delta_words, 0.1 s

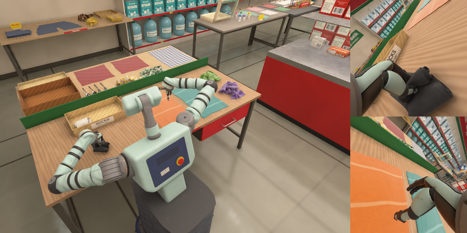R -46 912 1334, 0 100 0, 9 0 100, 59, tips 13 3 104, 18 75 106, 3 75 106. L -490 1037 962, 0 100 7, -2 7 -100, 4, tips 12 -24 105, 18 -41 105, 3 -41 106. Base. Camera 1814, 0 64 77, 100 0 0

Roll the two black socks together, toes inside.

R right 0 open 1t500500500i500500500m500500500 L up 9 near 2 tipnear 6 close 4t504464483i497520488m501514492 B500500500
